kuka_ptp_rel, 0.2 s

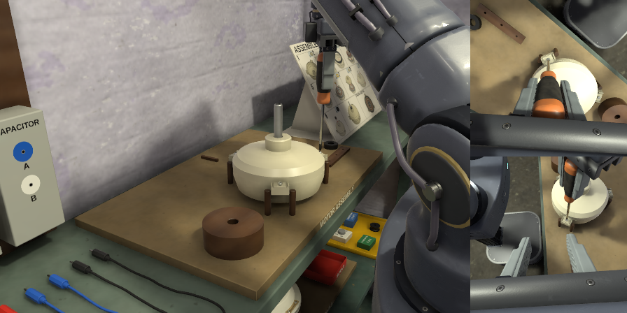R joints 72 9 37 97 15 89 -127, 330 -342 277, 1 70 -71, 100 0 1, 46. L joints -37 62 38 64 -42 85 -72, 380 -213 233, 0 0 -100, -54 84 0, 29. Torso joints 543. Base. Camera 60 577 405, 53 -77 -37, -83 -56 -3

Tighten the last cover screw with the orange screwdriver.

L: PTP_REL {A1 -2.08, A2 -0.99, A3 -4.71, A4 -0.68, A5 3.95, A6 -1.28, A7 21.89}
L: GRIP(0.4)
